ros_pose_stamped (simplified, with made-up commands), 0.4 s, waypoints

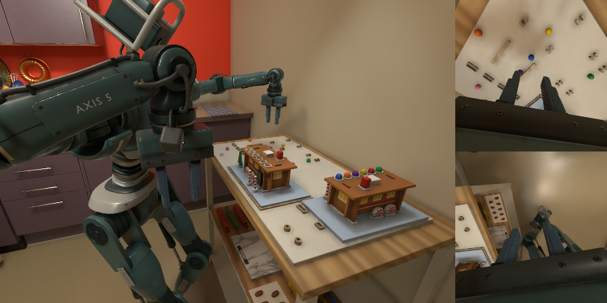R 310 -301 223, 0 0 -100, -76 -65 0, 40. L 391 490 161, 0 0 -100, 90 -43 0, 36. Base. Camera 483 -604 446, -26 89 -38, 96 28 0
right_pose: {position: {x: 0.3101, y: -0.3006, z: 0.2226}, orientation: {x: 0.907, y: -0.421, z: 0.001, w: 0.001}}
right_gripper: {position: 0.0399}
left_pose: {position: {x: 0.3912, y: 0.4904, z: 0.1613}, orientation: {x: -0.845, y: -0.535, z: 0.001, w: 0.000}}
left_gripper: {position: 0.0363}
base: {forward: 0.0000, left: 0.0000, turn_left: 0.000}

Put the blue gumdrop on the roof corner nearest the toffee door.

right_pose: {position: {x: 0.3101, y: -0.3005, z: 0.2226}, orientation: {x: 0.907, y: -0.421, z: 0.001, w: 0.001}}
left_pose: {position: {x: 0.3925, y: 0.4891, z: 0.0372}, orientation: {x: -0.842, y: -0.539, z: 0.001, w: 0.000}}
